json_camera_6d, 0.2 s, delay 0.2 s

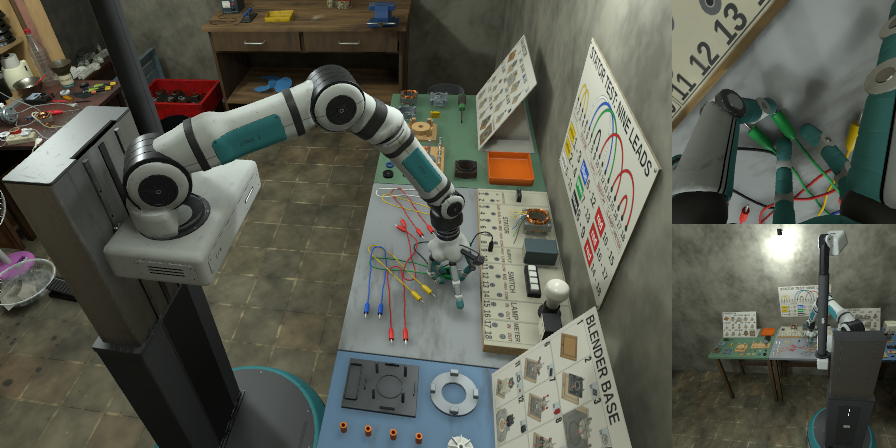R 307 138 1334, 19 76 62, -94 -4 34, 36, tips 0 -26 147, 113 -37 129, 16 21 146, -15 21 146, -112 -36 130. Base. Camera 1017, -7 -75 -66
{"arm": {"position": [0.307, 0.138, 1.334], "rotation": [-0.281, 0.644, -0.712, -0.941, -0.038, 0.336], "gripper": 0.036, "thumb": [0.000, -0.026, 0.147], "index": [0.113, -0.037, 0.129], "middle": [0.016, 0.021, 0.146], "ring": [-0.015, 0.021, 0.146], "little": [-0.112, -0.036, 0.130]}, "base": [0.000, 0.000, 0.000]}

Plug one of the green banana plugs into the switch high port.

{"arm": {"position": [0.306, 0.143, 1.338], "rotation": [-0.280, 0.644, -0.712, -0.941, -0.038, 0.336], "gripper": 0.024, "thumb": [0.000, -0.019, 0.146], "index": [0.113, -0.036, 0.129], "middle": [0.012, 0.017, 0.147], "ring": [-0.012, 0.016, 0.146], "little": [-0.112, -0.036, 0.129]}, "base": [0.000, 0.000, 0.000]}
